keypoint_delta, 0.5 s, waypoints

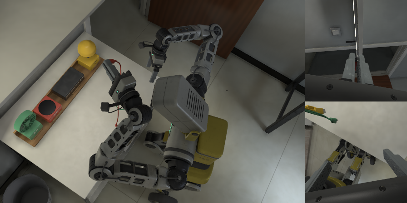R 141 1270 726, -20 90 -38, -9 37 93, 110. L -50 869 517, -55 -3 84, 26 -96 14, 7. Base. Camera 1516, 11 91 41, 99 -12 0

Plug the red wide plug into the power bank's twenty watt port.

R501500499497500501499499502 L500500500497507499501495501 B500500500
